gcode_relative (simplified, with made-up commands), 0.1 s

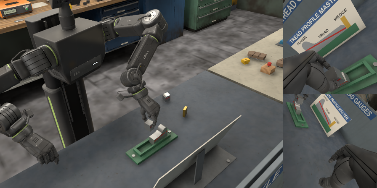R 383 -421 151, 0 1 -100, 95 30 0, 27, tips 13 12 105, 12 67 106, 5 37 62, -8 34 55, -18 33 50. L 531 -51 119, -1 0 -100, -100 4 1, 15, tips 13 -19 104, 13 -56 105, 6 -38 53, -8 -36 47, -18 -35 43. Base. Camera 1003 -657 806, -53 63 -57, 79 61 -5

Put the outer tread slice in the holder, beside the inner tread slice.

T1 G91 G1 X0.0 Y0.0 Z0.0 A0.0 B0.0 C0.0 S27.7
T2 G91 G1 X1.1 Y-4.3 Z-12.7 A0.1 B-0.1 C-1.3 S0.4
